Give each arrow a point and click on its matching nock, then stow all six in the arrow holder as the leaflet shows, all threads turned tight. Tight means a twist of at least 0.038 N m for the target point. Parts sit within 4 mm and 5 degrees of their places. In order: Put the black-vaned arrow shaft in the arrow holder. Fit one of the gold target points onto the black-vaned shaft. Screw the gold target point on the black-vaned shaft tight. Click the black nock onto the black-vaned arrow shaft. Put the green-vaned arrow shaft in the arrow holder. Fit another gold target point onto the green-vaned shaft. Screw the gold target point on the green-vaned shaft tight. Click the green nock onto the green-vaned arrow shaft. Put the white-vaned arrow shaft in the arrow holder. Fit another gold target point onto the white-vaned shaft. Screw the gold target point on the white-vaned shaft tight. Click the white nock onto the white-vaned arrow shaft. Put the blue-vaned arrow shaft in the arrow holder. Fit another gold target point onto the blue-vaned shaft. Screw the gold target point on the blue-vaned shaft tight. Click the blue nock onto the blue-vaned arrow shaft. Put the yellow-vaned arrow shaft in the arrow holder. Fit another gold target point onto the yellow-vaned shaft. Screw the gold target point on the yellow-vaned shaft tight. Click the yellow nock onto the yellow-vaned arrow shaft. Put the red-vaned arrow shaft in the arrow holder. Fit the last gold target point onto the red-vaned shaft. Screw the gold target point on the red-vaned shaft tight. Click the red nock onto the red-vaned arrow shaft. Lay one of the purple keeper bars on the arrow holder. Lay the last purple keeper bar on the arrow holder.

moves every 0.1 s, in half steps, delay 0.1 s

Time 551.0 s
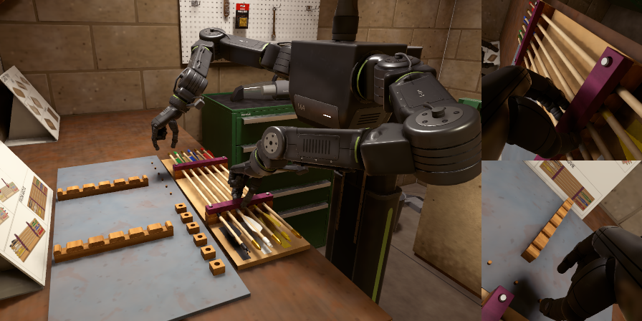C522 R445585493500600500410500456020t512516605i512563606m505536562r492533555l482533550e476516574 L502599434467594486540500408025t513478605i519438605m506444606r492464548l482465544e574539366

Lt500506500r500501503l500501503
Li501498501r500500503
Li501501501r500501505l501501504
R503496504t500498500i500501500 L502496500i500503501m499500500
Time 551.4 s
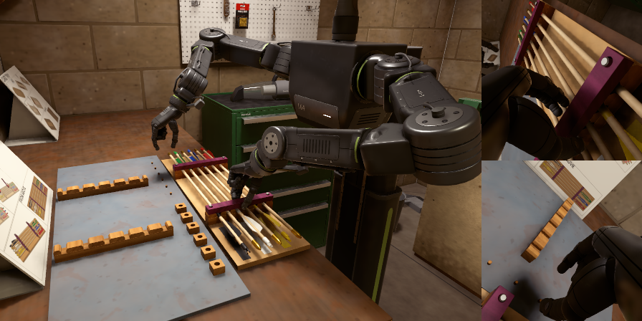C522 R445585493500600500410500456020t512516605i512563606m505536562r492533555l482533550e476516574 L502599434467594486540500408036t513484605i520434605m506437606r492464551l482466547e574539366

R510484519t500497500i500503500e513510524 L502480500i500503500l501501502
R515468536e527516548 L502462500t500502500i500499500m500498500r500500501l500500501
R520456551e540520562 L503444493t500503500m500497500r500500501l500500501
R521452557 L503434483l500500501
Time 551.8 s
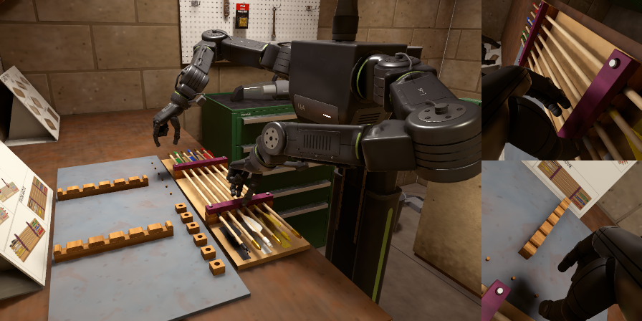C522 R446582495500600500410500456024t512514605i512565606m505536563r492533555l482533550e478517578 L502596433467594486540500408035t513484605i520437606m505437606r492466554l482467549e574538366

R523452557 L504424465r500501501
R523452555 L504416448
R523452555 L505410438
R521452555 L506408434
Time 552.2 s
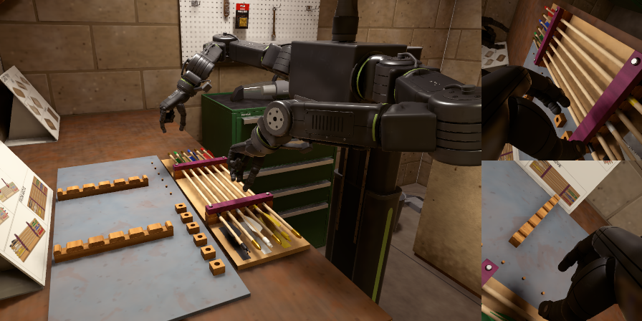C522 R449574505499600500410499456025t512514605i512566606m505536563r492533555l482533550e486520589 L502582427467593486540500408040t513487605i520435606m505434606r492466555l482467550e579532365

R521452555 L506408434
R520454553 L505412438
R515468538 L504438457
R508482521 L502466477
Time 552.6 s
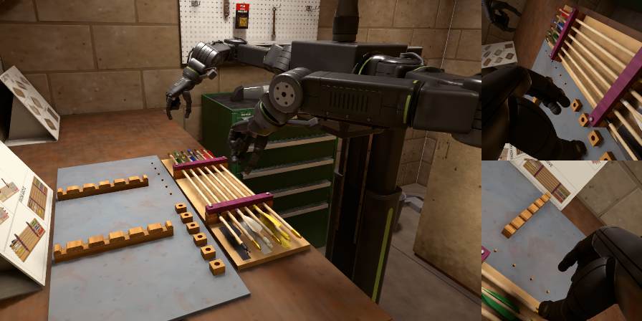C522 R452567513499600500410499456025t512514605i512566606m505536563r492533555l482533550e495524597 L503569418467593486540500408040t513487605i520435606m505434606r492466555l482467550e588527364

hold
hold
hold
hold
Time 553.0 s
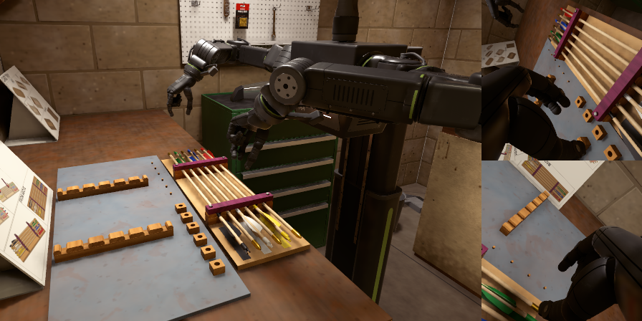C522 R453565516500600500410500456025t512514605i512566606m505536563r492533555l482533550e498525599 L502565415468594486540500408040t513487605i520435606m505434606r492466555l482467550e589526364

hold
hold
hold
hold
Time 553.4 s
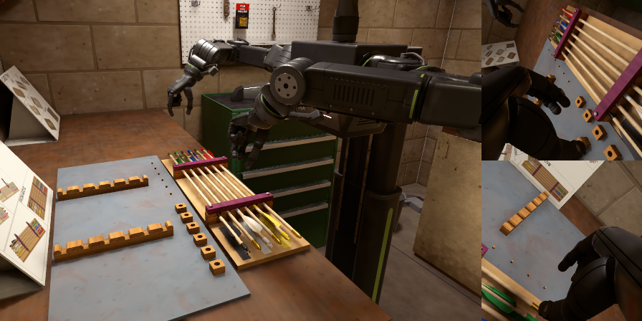C522 R453565516500600500410500456025t512514605i512566606m505536563r492533555l482533550e498525599 L503565415467594486540500408040t513487605i520435606m505434606r492466555l482467550e589526364

hold
hold
hold
hold
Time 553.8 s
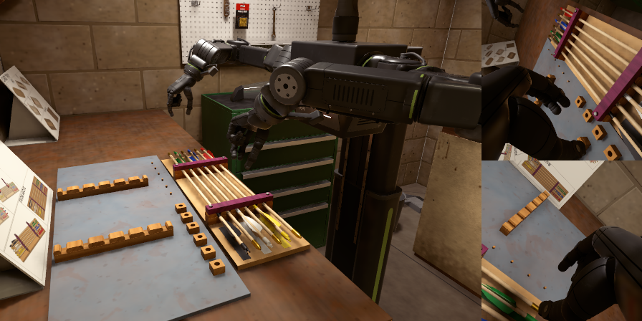C522 R453565516500600500410500456025t512514605i512566606m505536563r492533555l482533550e498525599 L503565415468594486540500408040t513487605i520435606m505434606r492466555l482467550e589526364

hold
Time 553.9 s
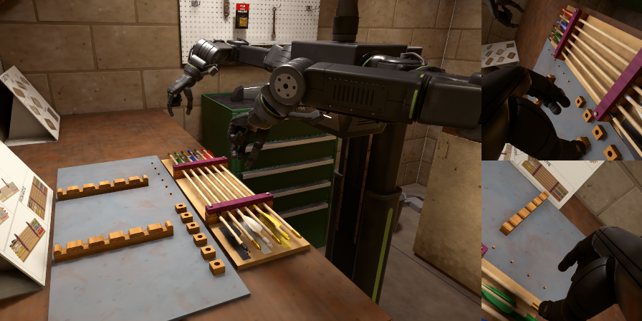C522 R453565516500600500410500456025t512514605i512566606m505536563r492533555l482533550e498525599 L503565415467594486540500408040t513487605i520435606m505434606r492466555l482467550e589526364

hold
hold
hold
hold
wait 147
done
